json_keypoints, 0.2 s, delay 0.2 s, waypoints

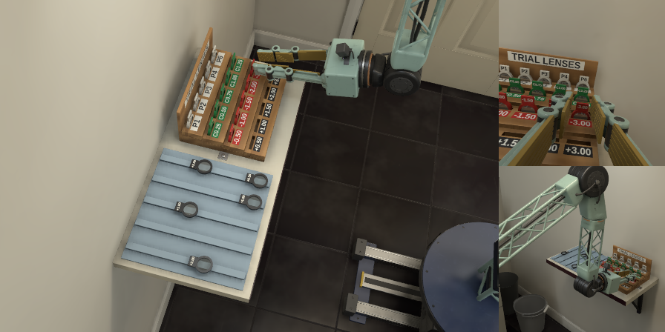R 898 -149 69, 97 -2 -25, -2 -100 0, 34. Base. Camera 784 750 1146, 7 -48 -87, -97 -24 6
{"arm": {"points": [782.3, -146.8, 100.0, 898.8, -121.9, 69.4, 897.9, -175.7, 69.5]}, "base": [0.0, 0.0, 0.000]}

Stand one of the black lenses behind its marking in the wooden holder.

{"arm": {"points": [775.4, -100.4, 159.8, 877.7, -73.4, 97.2, 878.0, -127.2, 97.6]}, "base": [0.3, 0.0, 0.000]}
